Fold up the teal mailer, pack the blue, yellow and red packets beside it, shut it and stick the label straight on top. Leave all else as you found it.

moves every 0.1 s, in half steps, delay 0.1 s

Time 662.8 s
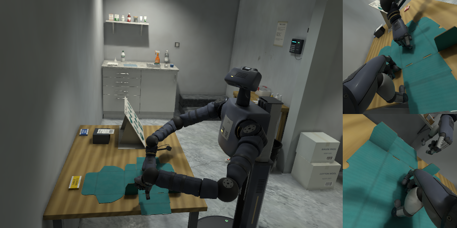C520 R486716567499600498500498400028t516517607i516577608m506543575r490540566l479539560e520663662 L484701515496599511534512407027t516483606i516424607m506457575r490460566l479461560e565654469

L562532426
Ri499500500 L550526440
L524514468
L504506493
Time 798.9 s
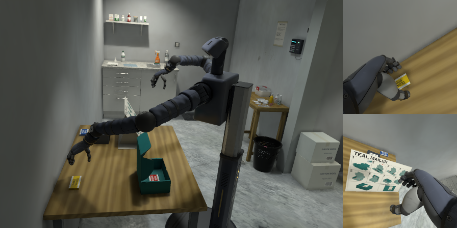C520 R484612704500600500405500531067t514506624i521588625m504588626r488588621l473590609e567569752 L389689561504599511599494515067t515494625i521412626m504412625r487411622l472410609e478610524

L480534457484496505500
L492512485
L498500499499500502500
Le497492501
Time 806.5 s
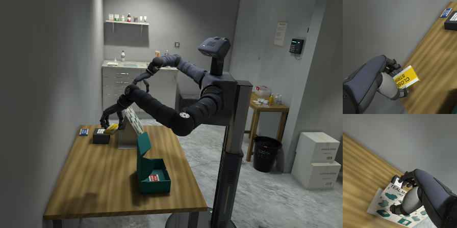C520 R456612652501600500401501486067t514506624i521588625m504588626r488588621l473590609e508569732 L438630548500600500598500479045t515487624i521427626m504427625r488427622l472419609e521597490

B500500584
B500500584
B500500582
B500500580
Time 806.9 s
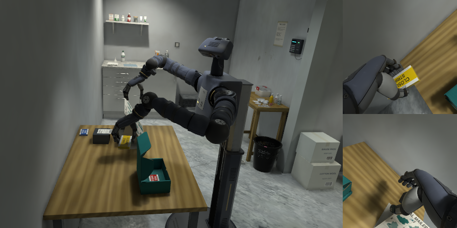C520 R451612620501600500408501462067t514506624i521588625m504588626r488588621l473590609e483569711 L459630515500600500600500504045t515487624i521427626m504427625r488427622l472419609e554597480

L502498501 B500500576
B500500572
B500500567
B500500561
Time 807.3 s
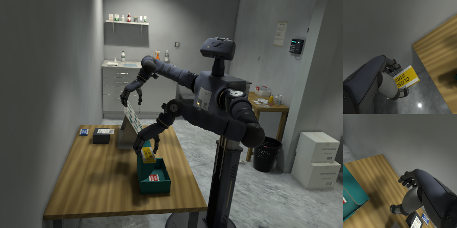C520 R454612591501600500419501442067t514506624i521588625m504588626r488588621l473590609e464569686 L486630490500600500596500527045t515487624i521427626m504427625r488427622l472419609e587597478

B500500555
L499500502t501488499i499506499r500503499l500501500 B500500547
R498500504 B500500540
L496500503 B500500531
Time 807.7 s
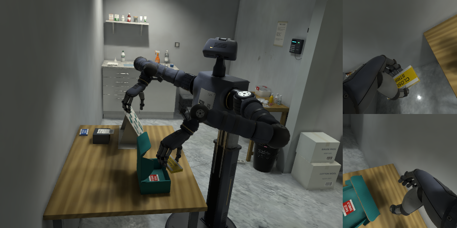C520 R461612570500600500429501429067t514506624i521588625m504588626r488588621l473590609e454569666 L509630476500600500591500542045t515487624i521427626m504427625r488427622l472419609e610597481

B500500523
Lt499487499r500501500l500502500 B500500514
R498500504 L497498501 B500500507
B498500503
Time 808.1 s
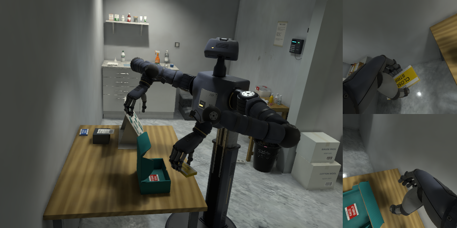C520 R464612562500600500435501424067t514506624i521588625m504588626r488588621l473590609e451569657 L519630472500600500587500549045t516487625i520427625m504427625r488428621l472420609e619597483

B495500504
B492500508
Lm501504499r500502499l500502500 B488500512
B484500515
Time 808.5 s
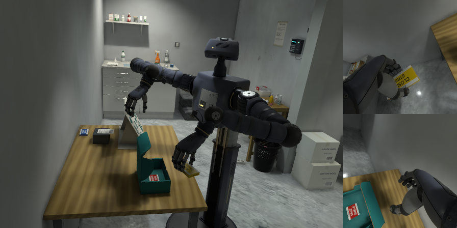C520 R466612562501600500436501423067t514506624i521588625m504588626r488588621l473590609e452569657 L522630472500600500587500550045t516487625i520427625m504427625r488427622l472421609e622597485

B481500519
B478500523
R502500501 L504498502 B474499526
B471499529
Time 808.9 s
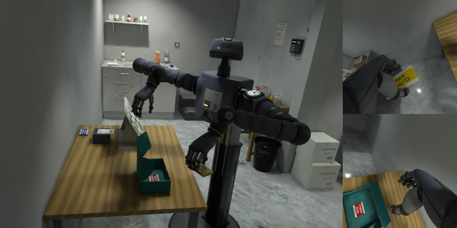C520 R475612561501600500440501420067t514506624i521588625m504588626r488588621l473590609e456569655 L536630474500600500584500555045t516487625i520427625m505427625r487427621l472423609e635597492

B468499532
B465499534
R502498501 B461499538
B458498541
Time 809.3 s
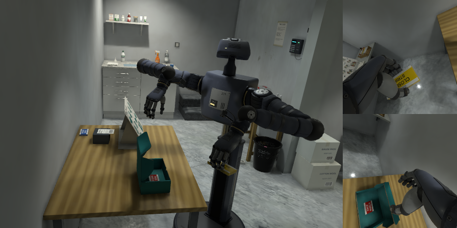C520 R491612560500600501448501415067t514506624i521588625m504588626r488588621l473590609e463569652 L560630479500600500578500562045t516487625i520427625m505427625r487427621l472423609e657597507

B456498545
B453498547
L502500501 B450498548
B447497552
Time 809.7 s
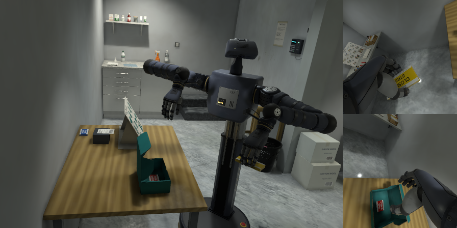C520 R514612562500600501459501409067t514506624i521588625m504588626r488588621l473590609e474569649 L592630491500600500569500572045t516487625i520427625m505427625r487427621l472423609e685597531

B445497555
B442497556
Lt498488498i501506499m500504499r500501500l500501500 B440497558
B437496561
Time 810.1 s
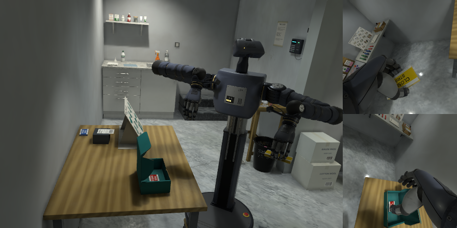C520 R540612568500600501475501403067t514506624i521588625m504588626r488588621l473590609e487569648 L629630510500600500557500582045t516487625i520427625m505427625r487427621l472423609e715597565

L501498503 B435496564
R501500503 B434496564
B432496566
Lt501488499l500501500 B430495568
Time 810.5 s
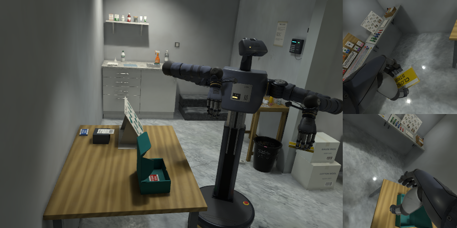C520 R570612581500600501493501400067t514506624i521588625m504588626r488588621l473590609e503569649 L669630541500600500540500591045t514487624i522427625m505427625r487427621l472424609e742597611

B429495570
B428495571
R499498502 B426495571
B425494573
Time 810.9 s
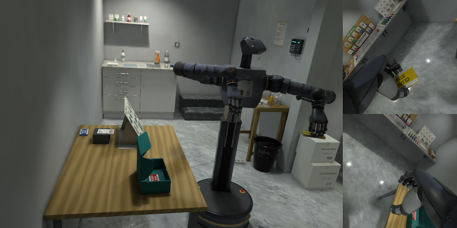C520 R600612601500600501514501401067t514506624i521588625m504588626r488588621l473590609e520569653 L704630583500600500520500598045t515487624i522427625m505427625r487427621l472425609e761597666

B424494574
B424494574
B423494574
B423494575
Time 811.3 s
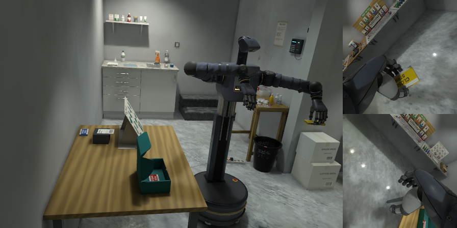C520 R627612629500600501536501407067t514506624i521588625m504588626r488588621l473590609e536569662 L732630635500600500498500600045t515487624i522427625m505427625r487427621l472425609e769597729

B422494575
B422494575
B422494576
B423494575
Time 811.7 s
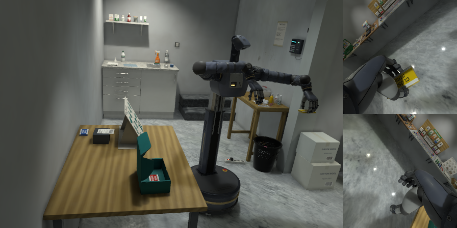C520 R646612663500600501556501417067t514506624i521588625m504588626r488588621l473590609e551569675 L748630693500600500475500597045t515487624i522427625m505427625r487427621l472425609e762597793

B423494575
B423494573
B424494573
B425494571
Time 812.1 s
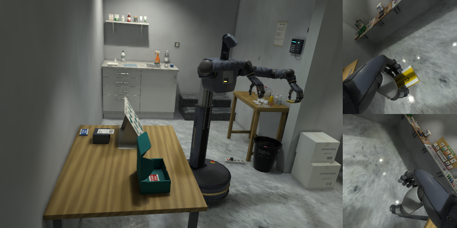C520 R658612701499600500574501433067t514506624i521588625m504588626r488588621l473590609e562569691 L750630753500600500454500589045t515487624i522427625m505427625r487427621l472425609e740597854

B426494570
Lt502487499i499506499l500501500 B427495568
B429495566
B430495565
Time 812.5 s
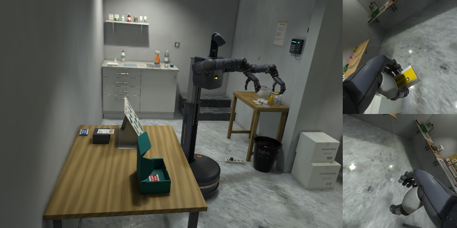C520 R660612739499600500587501451067t514506624i521588625m504588626r488588621l473590609e569569708 L738630811500600500435500576045t515487624i521427625m505427625r487427621l472425609e707597907

B431495564
B433496561
Lt499488499l500501500 B435496559
B437496558
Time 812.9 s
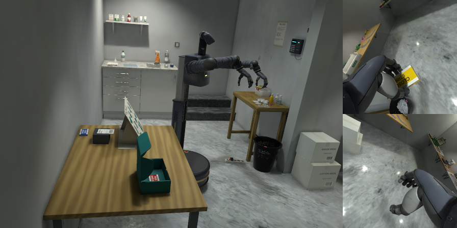C520 R654612774499600500595501470067t514506624i521588625m504588626r488588621l473590609e572569725 L716630860500600500421500561045t517487625i521426625m505427625r487427621l472425609e666597947

B439497556
R499500497 B442497552
B444497551
B446497550
